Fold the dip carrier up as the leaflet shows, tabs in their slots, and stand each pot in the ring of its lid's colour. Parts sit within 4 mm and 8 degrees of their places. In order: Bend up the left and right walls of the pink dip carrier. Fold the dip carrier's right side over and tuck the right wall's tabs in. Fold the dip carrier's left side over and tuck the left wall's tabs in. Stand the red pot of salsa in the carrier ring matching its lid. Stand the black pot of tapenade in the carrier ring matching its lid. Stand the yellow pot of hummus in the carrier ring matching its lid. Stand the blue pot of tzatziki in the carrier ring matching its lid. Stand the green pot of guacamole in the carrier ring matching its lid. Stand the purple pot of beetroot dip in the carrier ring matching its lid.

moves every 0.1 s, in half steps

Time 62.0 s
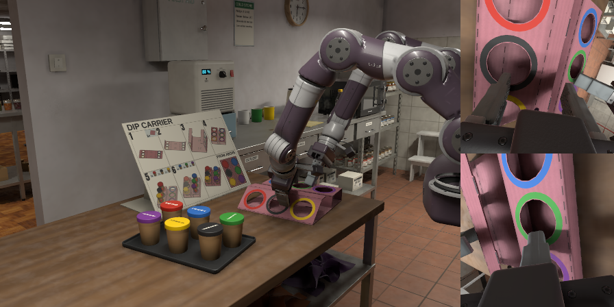C513 R562600565455584469546552572000e618492563 L541597538518573566540433562064e563495481

hold
L503498501500500500500
hold
hold
hold
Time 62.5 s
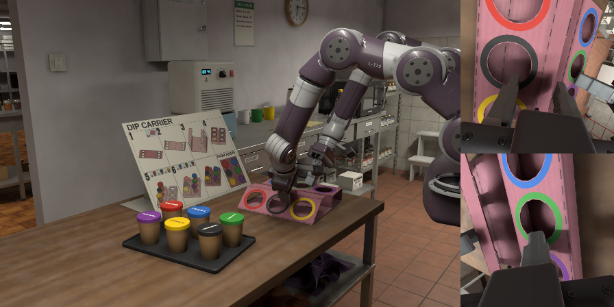C513 R562600565455584469546552572000e618492563 L541597538518573566540433563048e563495481

L490500506
L479502512500500500496
L477502515
L481502515500500500497
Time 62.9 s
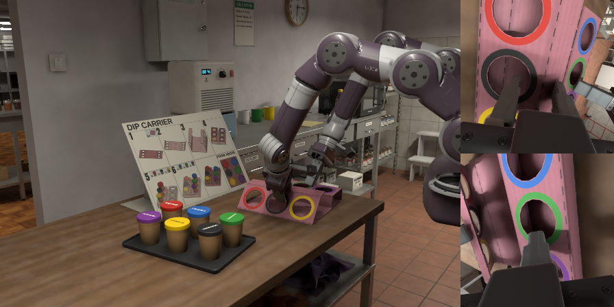C513 R562600565455584469546552572000e618492563 L537597540519573566540433562041e561497482

L495506519
L507510521
L513508520501500502503
L513504516
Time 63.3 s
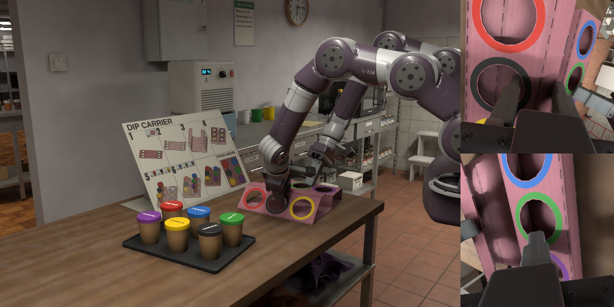C513 R562600565455584469546552572000e618492563 L538599544519573566540433562044e561500484

L505506504497498502497
L497510495495498503494
L496508493
hold
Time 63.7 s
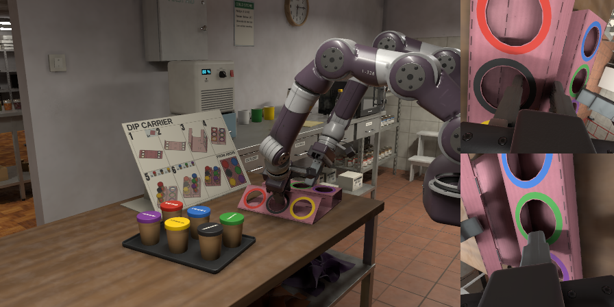C513 R562600565455584469546552572000e618492563 L538601544517574565541435564038e561500485

L502500499498500501500
L502498499498500501479
hold
L502498499500500500495
